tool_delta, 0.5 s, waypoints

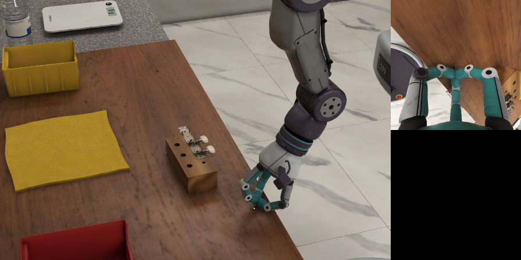R 100 758 857, -46 87 -17, -72 -25 65, 0, tips 0 -8 107, 5 3 107, -5 3 107. Camera 762, 0 57 82, 100 1 0

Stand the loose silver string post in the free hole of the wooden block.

R496500498500500501511t500496504i505503505m495504505
